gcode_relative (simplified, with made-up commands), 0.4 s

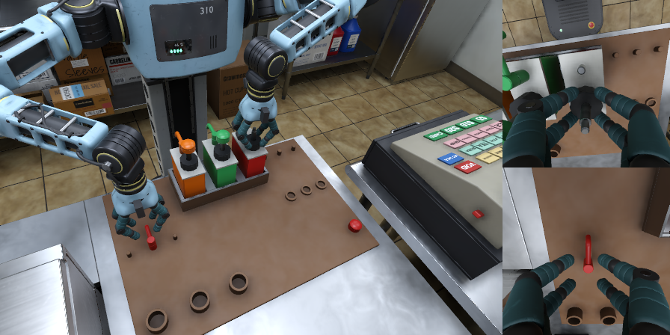R 462 -253 83, 7 0 -100, 0 100 0, 28, tips 18 -22 131, 19 22 131, -19 22 131, -19 -22 131. L 381 54 163, -1 -1 -100, 15 99 -1, 18, tips 19 17 130, 19 -17 130, -19 -18 130, -19 18 130. Base. Camera 862 -257 703, -55 36 -75, 46 88 9

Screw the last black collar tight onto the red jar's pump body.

T1 G91 G1 X0.0 Y-0.3 Z-0.1 A0.0 B0.0 C0.0 S28.6
T2 G91 G1 X0.0 Y-0.2 Z0.0 A0.2 B-0.1 C-25.9 S0.8
T2 M100 (thumb) 0.2 -2.1 -1.7
T2 M100 (index) 0.0 6.2 -4.8
T2 M100 (middle) 0.0 4.1 -3.5
T2 M100 (ring) 0.0 -5.4 -4.7
